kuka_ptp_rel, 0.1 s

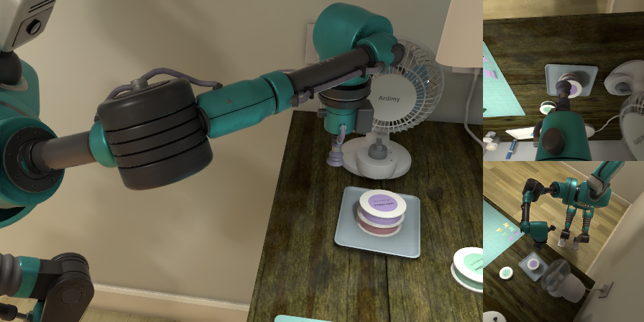R joints -19 137 59 63 -66 94 -147, 564 -277 116, 0 0 -100, 31 95 0, 40. Torso joints 197. Camera 240 -829 521, 27 80 -54, 95 -32 -1

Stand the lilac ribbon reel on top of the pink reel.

PTP_REL {A1 0.11, A2 -0.04, A3 0.00, A4 0.06, A5 0.01, A6 0.09, A7 0.02}
